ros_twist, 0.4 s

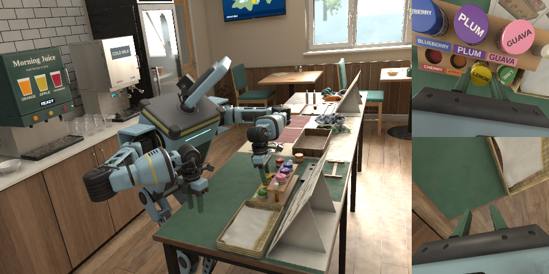R 400 -286 134, -1 -1 -100, 100 1 -1, 41. L 444 122 83, 12 4 -99, 25 -97 0, 40. Base. Camera 1185 -989 769, -66 67 -33, 74 66 -12

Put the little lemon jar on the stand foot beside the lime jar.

right_twist: {linear: {x: 0.000, y: 0.000, z: 0.000}, angular: {x: 0.00, y: 0.00, z: 0.00}}
right_gripper: {position: 0.041}
left_twist: {linear: {x: 0.008, y: -0.009, z: -0.006}, angular: {x: 0.00, y: 0.00, z: 0.00}}
left_gripper: {position: 0.035}
cmd_vel: {linear: {x: 0.000, y: 0.000}, angular: {z: 0.000}}
